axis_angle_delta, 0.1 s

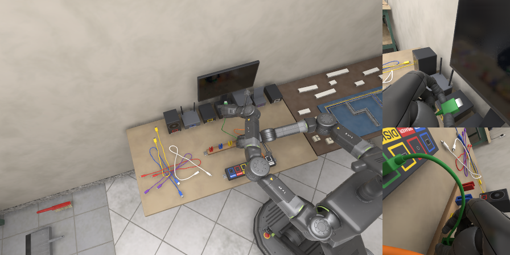R 588 109 34, 40 -12 -91, 29 96 0, 8, tips 15 30 124, 15 64 126, 6 44 71, -10 40 64, -21 40 57. L 779 97 216, 57 -33 -75, -53 -85 -2, 8, tips 18 -30 107, 18 -61 109, 7 -45 63, -10 -43 56, -22 -42 51. Base. Camera 193 693 1461, 41 -25 -88, -57 -82 -4

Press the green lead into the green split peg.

right position: 0.0 0.0 0.0; gripper: 1.2; thumb: 0.0 -0.2 0.0; index: -0.1 0.3 0.0; middle: 0.0 0.0 0.2; ring: 0.0 0.1 0.2; little: 0.0 0.0 0.2
left position: 0.0 0.0 0.0; gripper: 0.0; thumb: 0.1 -1.3 -0.8; index: 0.3 1.4 -0.8; middle: 0.0 0.0 0.0; ring: 0.0 0.1 0.1; little: 0.0 0.0 0.0
base: 0.0 0.0 0.0
